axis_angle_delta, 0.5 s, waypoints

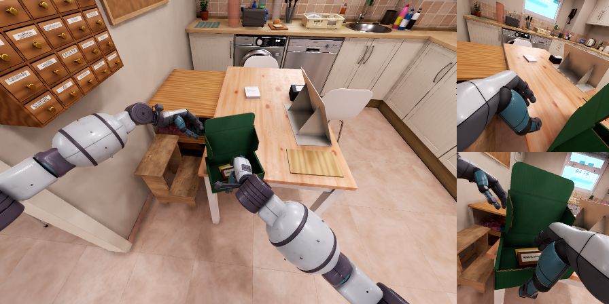R 604 22 826, 24 31 -92, 97 -15 21, 100, tips 22 -3 153, 30 118 155, 6 118 154. L 793 196 901, -12 -69 -71, -99 14 3, 40, tips 21 -28 153, 29 -88 154, 5 -89 154. Base. Head 4 48. Camera 202 6 1424, 67 5 -74, 7 -100 0

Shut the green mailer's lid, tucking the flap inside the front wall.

right position: 0.4 0.6 -0.7; rotation: 0.87 -0.35 0.33 0.2; gripper: 10.0; thumb: 0.0 -0.1 0.0; index: 0.0 0.0 0.0; middle: 0.0 0.0 0.0
left position: 0.7 -0.3 -0.5; rotation: 0.65 -0.20 0.73 3.7; gripper: 4.0; thumb: 0.0 0.0 0.0; index: -0.1 0.0 0.0; middle: 0.1 0.0 0.0
head: 0.1 0.0
